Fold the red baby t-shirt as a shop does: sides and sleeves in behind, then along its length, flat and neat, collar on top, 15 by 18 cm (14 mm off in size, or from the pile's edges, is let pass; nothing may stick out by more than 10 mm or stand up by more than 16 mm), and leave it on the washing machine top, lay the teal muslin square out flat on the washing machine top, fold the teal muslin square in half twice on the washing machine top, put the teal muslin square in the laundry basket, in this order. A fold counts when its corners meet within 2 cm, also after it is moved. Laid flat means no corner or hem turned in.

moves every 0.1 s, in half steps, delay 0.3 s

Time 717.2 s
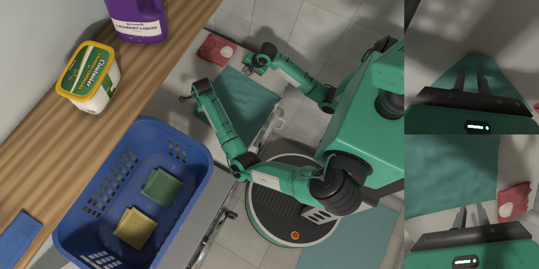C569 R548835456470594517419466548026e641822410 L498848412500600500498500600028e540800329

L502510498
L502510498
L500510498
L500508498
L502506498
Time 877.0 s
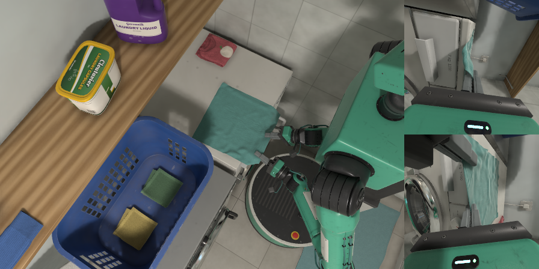C569 R568847380420554525448416516002e704803370 L556847359422504562497400503002e615807241

L498500498
hold
hold
L498498500500500500505
hold
hold
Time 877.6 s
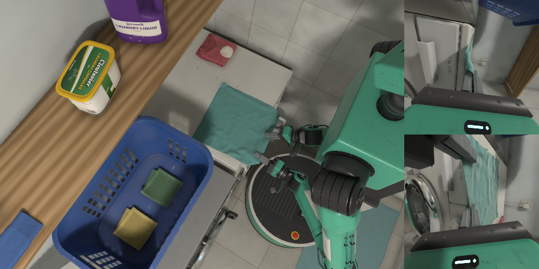C569 R568847380420554525448416516002e704803370 L556847358419504559497400503002e617807242

L502500500500500500497
hold
hold
L500498502500500500509
hold
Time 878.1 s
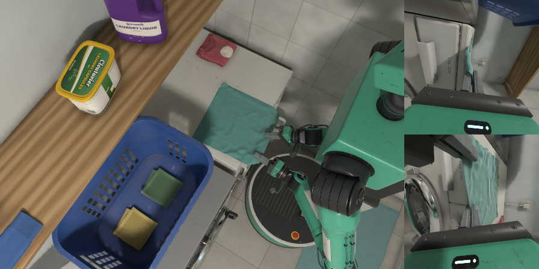C569 R568847381420554525448416516002e705803370 L556847358419504559497400503005e617807242

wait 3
L500500500
L498500498500498500500
L496500498500496500500
L496500496502494500500
L497498494502492500500
L497498494500490500500
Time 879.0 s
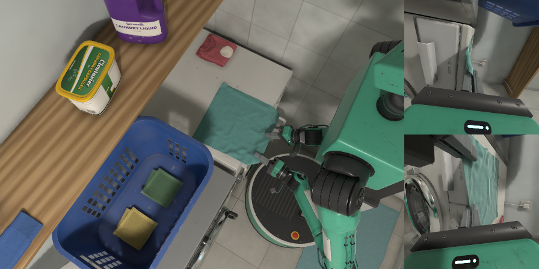C569 R568847380420554525448416516002e705803370 L555847357418504557497400503004e618807243

L497500494500490500500
L498500496
hold
hold
hold
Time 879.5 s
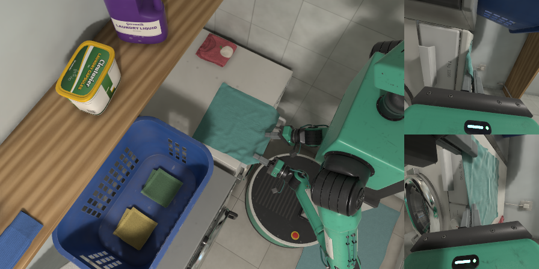C569 R568847381420554525448416516002e705803370 L554847356414504552497400502004e620807245

L498500498500496500500
L496500496500492500500
L497500494500490500500
L497500494500490502500
L497500494500492502500
L496500496500494500500
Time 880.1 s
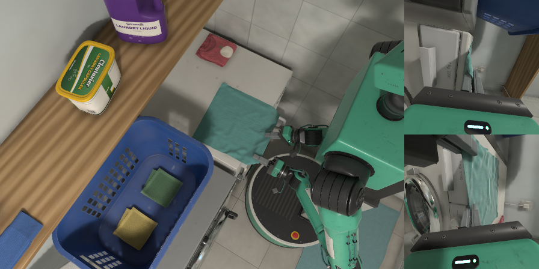C569 R568847380420554525448416516002e705803370 L554847355413504548497400502004e622807246

L498500498500496500500
L500498500500498500500
hold
hold
hold
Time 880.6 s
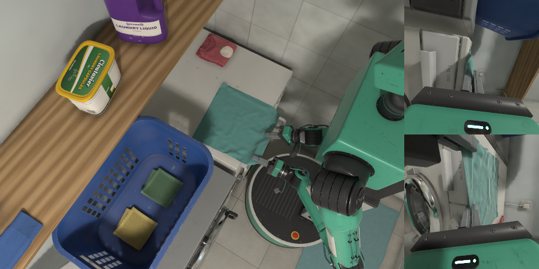C569 R568847381420554525448416516002e705803370 L553847354410503543497400502004e624807248

L498500498500498500500
hold
L498500496500496500500
L497500494500496500500
L495500494500496500500
L495498494500496500500
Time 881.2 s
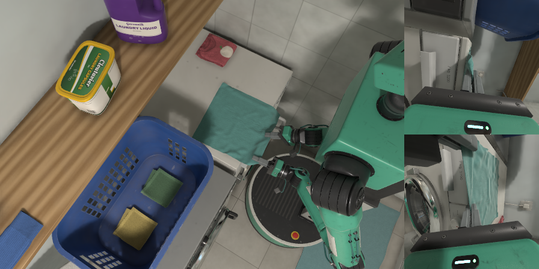C569 R568847381420554525448416516002e705803370 L553847353409503542497400501004e624807248

L497498494500496500500e514498505
L497500494500496500500e513498507
L498500496500496500500e510498505
L498500496500496500500e504500502
hold
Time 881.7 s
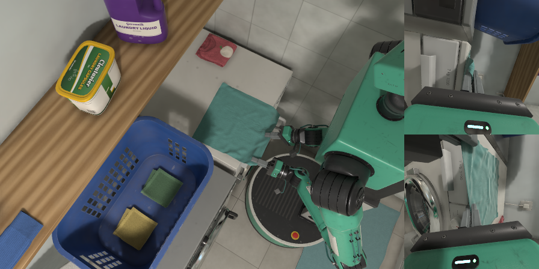C569 R568847380420554525448416516002e705803370 L552847351408503538497400501004e627807249

hold
L500498500
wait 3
L498500498
L496500496
L497500494
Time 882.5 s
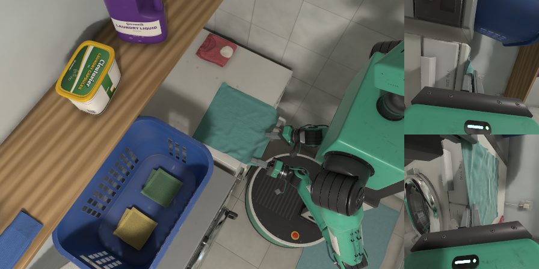C569 R568847381420554525448416516002e705803370 L551847351407503537497400501004e627807250

L497498494
L495498492
L495500492
L495500492
L495500492498500498500
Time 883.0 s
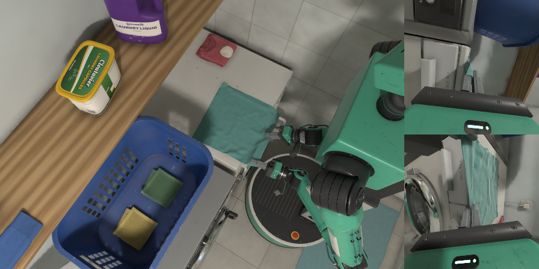C569 R568847381420554525448416516002e705803370 L550847349407503537497400501004e626807248

L497498494
L496498496500500500500
hold
hold
L500500500
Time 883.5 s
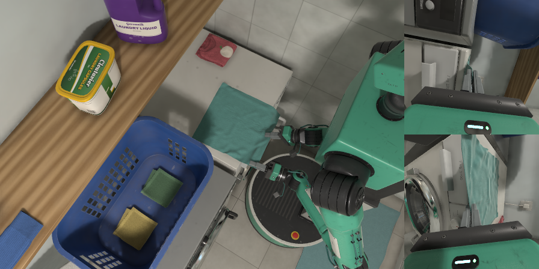C569 R568847380420554525448416516002e705803370 L549847347407504537496400502004e626806246

hold
hold
L500498500500500500495
hold
hold
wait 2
